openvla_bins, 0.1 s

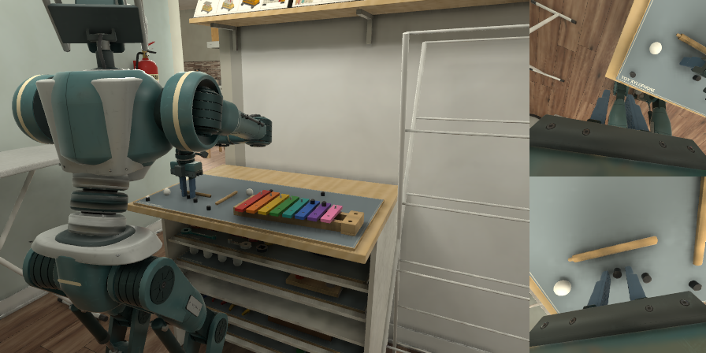R -278 63 1318, 2 96 28, 88 12 -46, 28. L -468 -23 1266, 2 96 29, 95 7 -30, 28. Base. Camera 460, -2 -96 -29

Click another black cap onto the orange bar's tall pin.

128 128 128 128 128 128 18 128 128 128 128 128 128 65 128 128 128
